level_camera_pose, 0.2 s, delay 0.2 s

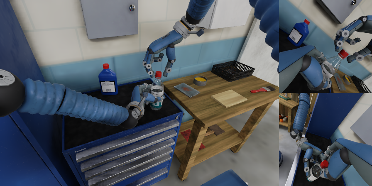R 106 358 697, 0 100 -1, -100 0 5, 44, tips 26 40 198, 42 110 200, 11 110 199, -18 65 106. L 104 496 692, 80 30 52, 54 0 -84, 64, tips 26 -29 198, 42 -119 199, 11 -121 199, -19 -69 90. Camera 1564, 0 58 81, 100 0 0
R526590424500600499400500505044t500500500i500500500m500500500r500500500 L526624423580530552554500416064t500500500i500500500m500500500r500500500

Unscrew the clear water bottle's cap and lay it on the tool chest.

R527589424500600500439500580044m500500501 L526624423580530552555500416050t502476496i499512498m499512497r500501500
